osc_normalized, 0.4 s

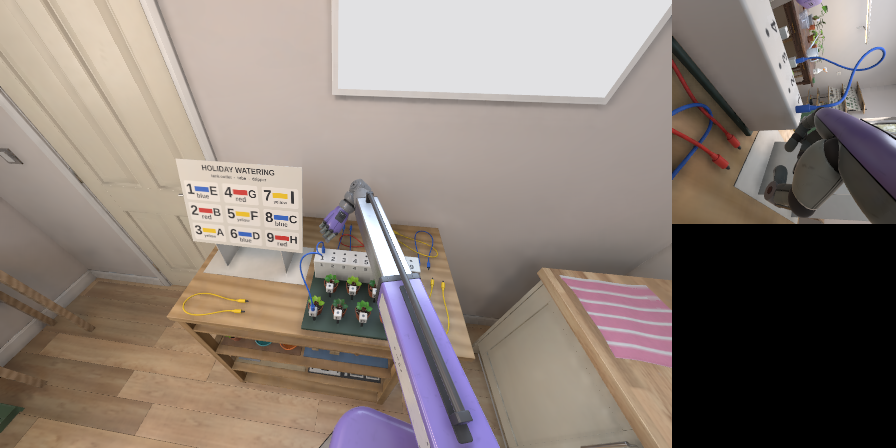R 642 442 1018, -3 57 -82, -100 -1 3, 7, tips 18 29 104, 18 66 105, 6 36 87, -8 32 78, -18 32 70. Base. Head 18 43. Camera 36 199 1686, 70 23 -68, 31 -95 0

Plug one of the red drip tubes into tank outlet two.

[0.018, 0.029, -0.208, -0.002, 0.001, -0.028, 0.85, 0.000, 0.000, 0.000, 0.000, 0.000, 0.000, 0.000, 0.000, 0.000, 0.000, 0.000, 0.000, 0.000, 0.000, 0.000, 0.000, 0.000, 0.000, 0.000, 0.000]
